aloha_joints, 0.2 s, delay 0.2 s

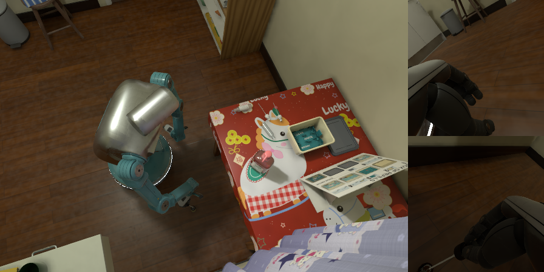R joints 51 22 -79 66 30 -88 -169, 423 -256 274, 20 -4 -98, -63 -77 -9, 4, tips 15 36 124, 22 54 126, 4 55 125. L joints 35 12 -90 39 50 -71 -145, 150 275 190, -10 26 -96, 93 -32 -18, 36, tips 15 -21 124, 21 -72 126, 4 -72 125. Torso joints 20. Base. Camera 542 -464 2061, -6 37 -93, 97 23 3
[0.614, 0.214, -1.569, 0.676, 0.876, -1.242, -2.526, 0.38, 0.015, -0.021, 0.124, 0.021, -0.072, 0.126, 0.004, -0.072, 0.125, 0.898, 0.384, -1.378, 1.159, 0.524, -1.532, -2.944, 0.04, 0.015, 0.036, 0.124, 0.022, 0.054, 0.126, 0.004, 0.055, 0.125, 0.020, 0.000, 0.000, 0.000]

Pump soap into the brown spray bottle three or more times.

[0.614, 0.214, -1.569, 0.677, 0.876, -1.242, -2.527, 0.38, 0.015, -0.021, 0.124, 0.021, -0.072, 0.125, 0.004, -0.072, 0.125, 0.830, 0.372, -1.388, 1.273, 0.441, -1.659, -2.690, 0.00, 0.016, 0.053, 0.118, 0.020, 0.044, 0.122, 0.005, 0.048, 0.121, 0.020, 0.000, 0.000, 0.000]
